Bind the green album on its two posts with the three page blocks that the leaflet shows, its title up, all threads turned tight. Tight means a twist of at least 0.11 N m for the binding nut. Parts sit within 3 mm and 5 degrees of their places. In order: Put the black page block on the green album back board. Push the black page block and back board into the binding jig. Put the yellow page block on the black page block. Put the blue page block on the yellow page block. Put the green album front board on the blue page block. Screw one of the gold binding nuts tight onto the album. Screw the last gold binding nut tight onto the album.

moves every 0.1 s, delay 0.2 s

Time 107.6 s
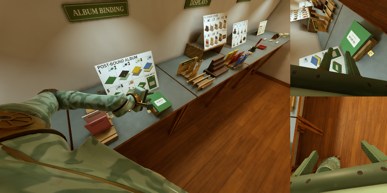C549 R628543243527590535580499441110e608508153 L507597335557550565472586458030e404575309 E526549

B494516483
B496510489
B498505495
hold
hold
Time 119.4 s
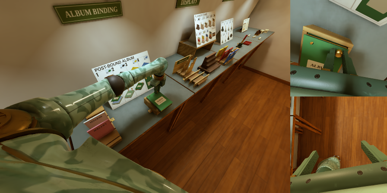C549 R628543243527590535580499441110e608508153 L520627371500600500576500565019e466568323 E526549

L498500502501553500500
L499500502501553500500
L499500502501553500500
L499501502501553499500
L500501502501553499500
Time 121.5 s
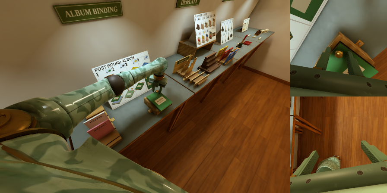C549 R628543243527590535580499441110e608507153 L520627371500600500589500455040e466568323 E526549

L500499500500449500500
L500499499499449500500
L499500499499448501500
L500500500500448501500
L500499500500448500500
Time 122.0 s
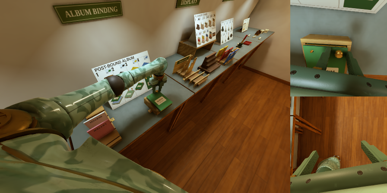C549 R628543243527590535580499441110e608507153 L520627371500600500583500556040e465568323 E526549

L499499499500448500500
L499500500499448500500e499497501
L500500500499449500500
L500499500500449500500
L500499499500448500500
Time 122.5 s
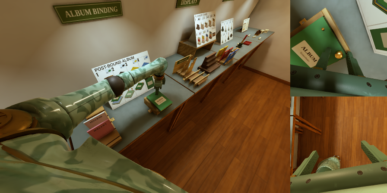C549 R628543243527590535580499441110e608507153 L520627371500600500499500600040e466568323 E526549

L499499500499448500500
L499499500499448500500
L500499499500449500500
L500500499500449500500
L500500500499448500500
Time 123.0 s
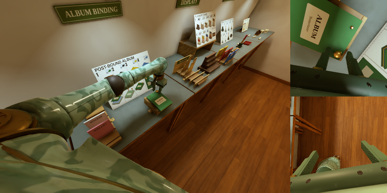C549 R628543243527590535580499441110e608508153 L520627371500600500417500555040e466568323 E526549

L500499500499448500500
L500499500500448500500
L499500499500448500500
L499500499499448500500e499498501
L499499500499452500500
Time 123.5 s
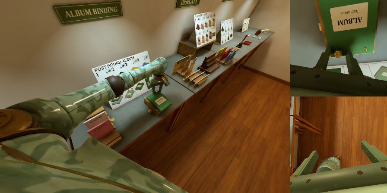C549 R628543243527590535580499441110e608508153 L520627371500600500407500462040e466569323 E526549

L500499500500470500500
hold
hold
L500499500500500500500
hold
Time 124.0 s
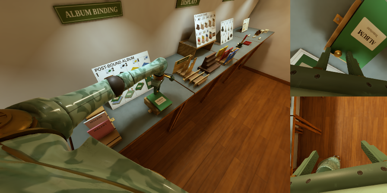C549 R628543243527590535580499441110e608508153 L520627371500600500450500413040e465568323 E526549

L500499500500500500492
hold
L499499501500500500466
hold
L500500500
hold
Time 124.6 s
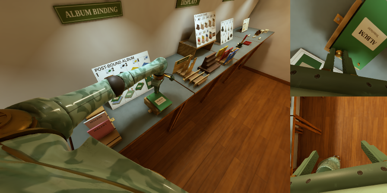C549 R628543243527590535580499441110e608508153 L519627371500600500450500413019e466568323 E526549

L500500500500504500500
L500500500500522500500
L500500500500541500500
L500500500501550500500
L500500500501552500500
L500500500500552500500
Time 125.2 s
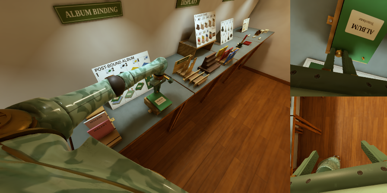C549 R628543243527590535580499441110e608508153 L520627371500600500419500441019e466568323 E526549

L500500500500551500500
L500500500500552500500
L500500500500552499500
L500500500500552499500
L500500500501552500500
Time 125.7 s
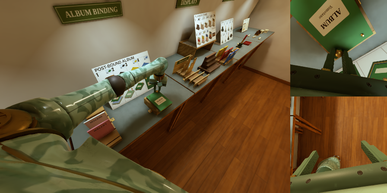C549 R628543243527590535580499441110e608508153 L520627371500600500406500534019e467568323 E526549

L500500500501551500500
L500500499501551500500
L500500499500552500500e498497502
L500500499500552500500
L500500499500552500500
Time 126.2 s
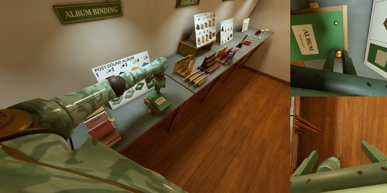C549 R628543243527590535580499441110e608508153 L520627371500600500475500597019e467568323 E526549

L500500500501552500500
L500500500501552499500
L499500500500551499500
L499500500500551500500
L499500499501552500500
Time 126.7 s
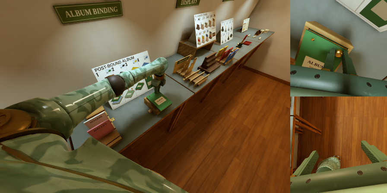C549 R628543243527590535580499441110e608508153 L520627371500600500559500581019e466568323 E526549

L499500500501552499500
L499500500500552499500
L499500500500552500500
L499500500501552500500
L499500500501551500500
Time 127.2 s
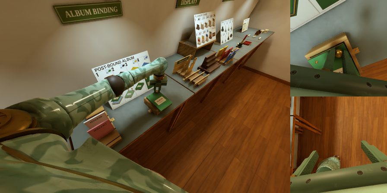C549 R628543243527590535580499441110e608508153 L520627371500600500599500487019e466568323 E526549

L499500500501552500500
L499500500500552500500
L500500500500548500513e499497501
L500500500500529500500
L500500500500505500500
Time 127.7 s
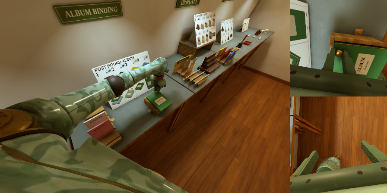C549 R628543243527590535580499441110e608507153 L519627371500600500545500411019e465568323 E526549

L500499499500478500500
L500499499500458500500
L500500499500450500500
L500500500500449500500
L501499500499448500500
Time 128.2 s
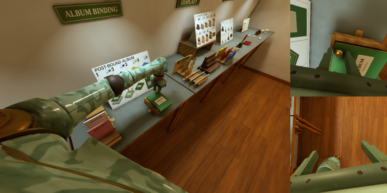C549 R628543243527590535580499441110e608507153 L519627371500600500566500425032e465568323 E526549

L501499499499448500500
L500499499500448500500
L499500500500448500500
L500500500500449500500
L501500500500449501500
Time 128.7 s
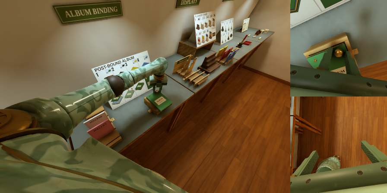C549 R628543243527590535580499441110e608507153 L520627371500600500599500513032e465568323 E526549

L501499500499448500500e502496501
L500499500499448500500
L499499501500448500500
L500500501500448500500
L500500500499448500500
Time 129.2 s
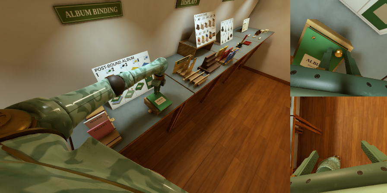C549 R628543243527590535580499441110e608508153 L520627371500600500545500589032e466568323 E526549

L500500500499448500500
L499499500500449500500
L499499500500449500500
L499499500499448500500
L499500500499448500500
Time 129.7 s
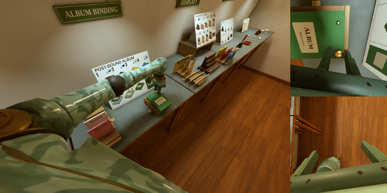C549 R628543243527590535580499441110e608508153 L520627371500600501451500587032e466568323 E526549

L499500500499448501500e500497501
L499499500500448501500
L499499500500448500500
L499499500500449500500
L500499500500449500500
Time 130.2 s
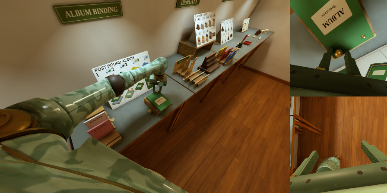C549 R628543243527590535580499441110e608508153 L520627371499600500400499508032e466567323 E526549

L500500499500448500500
L499500499499448500500
L499499499499452500500
L500499499500470500500
hold
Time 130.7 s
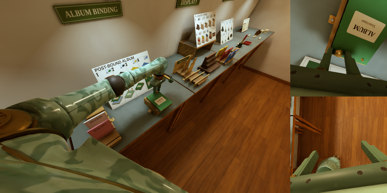C549 R628543243527590535580499441110e608508153 L519627371500600500437500422032e466568323 E526549

hold
L499500500500500500500
hold
L500499500500500500468
L500499500
hold
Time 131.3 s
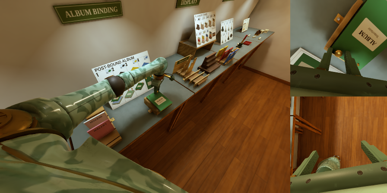C549 R628543243527590535580499441110e608508153 L519627371500600500452500412028e466568323 E526549

hold
L500499500500504500500
L500499500500522500500
L500499500501541499500
L500499500501550499500
L499500500500551500500
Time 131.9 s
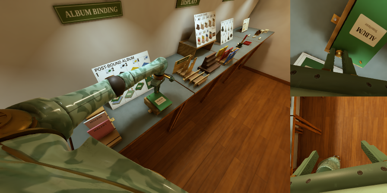C549 R628543243527590535580499441110e608508153 L520627371500600500433500426019e466568323 E526549

L500500500500552500500
L500500500500552500500e499496501
L500500500501552500500
L499500500501551499500
L499500500500551500500
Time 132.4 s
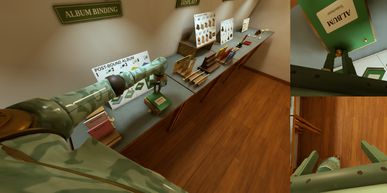C549 R628543243527590535580499441110e608508153 L520627371500600500401500513019e466568323 E526549

L499500500500552500500
L499500500500552500500
L499500500501552500500
L499500500501552500500
L499500501501552500500
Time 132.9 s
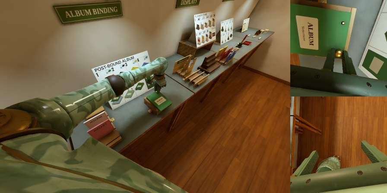C549 R628543243527590535580499441110e608508153 L520627371500600500455500589019e466568323 E526549

L499500501501552500500
L499500501501551500500
L499500501501551500500
L499500501501552500500
L499500501501552500500
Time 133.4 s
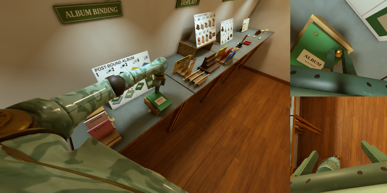C549 R628543243527590535580499441110e608508153 L520627371500600500549500587019e466568323 E526549

L499500501501552500500
L499500501501552499500
L499500501501552499500e497498502
L500500501501552499500
L500500501501552500500
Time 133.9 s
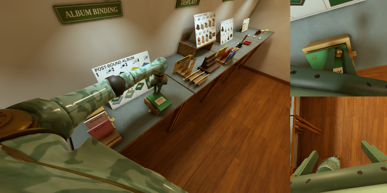C549 R628543243527590535580499441110e608508153 L520627371500600500598500518019e466568323 E526549

L500500501501551500500
L500500501501551499500
L499500501500552499500
L499500500500548500513
L500500500500529500500
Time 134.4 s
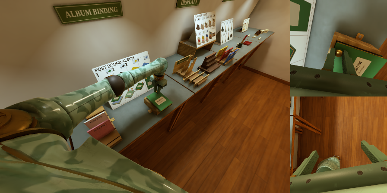C549 R628543243527590535580499441110e608508153 L520627371500600500563500422019e466568323 E526549

L500500500500505500500
L500499500500478500500
L500499499500458500500
L500500499500450500500
L500500500500449500500
